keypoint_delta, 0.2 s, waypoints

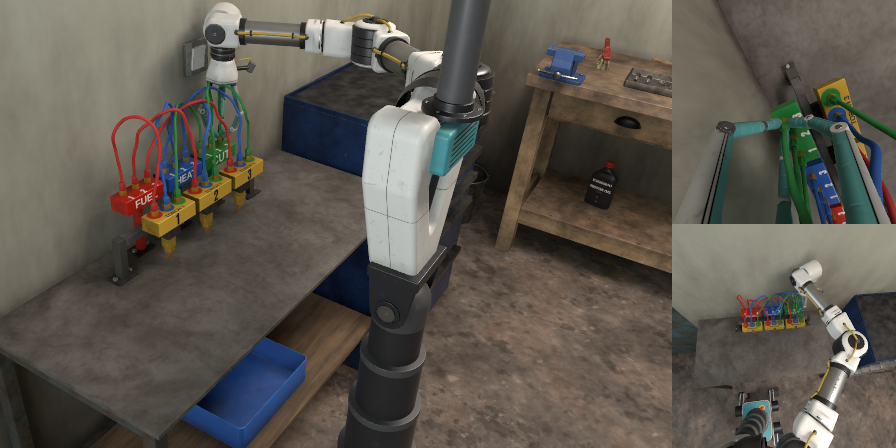R -243 732 1580, -4 100 2, 9 2 -100, 8, tips 0 -10 199, 9 6 198, -9 6 199. Base. Camera 929, 4 53 85, 100 -8 0

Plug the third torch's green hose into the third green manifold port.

R500504501500499509501500494t500516494i473486487m528485486 B500500500
